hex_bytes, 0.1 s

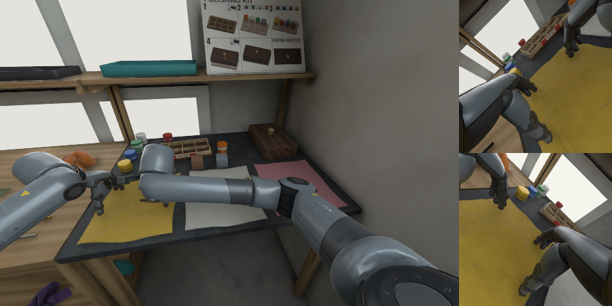R -226 433 438, 0 100 -1, -34 0 94, 88, tips 16 -6 124, 28 99 125, 6 99 125, -17 99 121. L -398 432 408, 0 100 0, 1 0 -100, 88, tips 17 6 124, 28 -99 125, 6 -99 125, -17 -99 121. Base. Head -25 32. Camera 462, 0 53 85, 100 0 0

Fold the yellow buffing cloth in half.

80180080481B80981D156800800800800800800800800800800800800800800800800800800142800800800800800800800800800800800800800800800800800
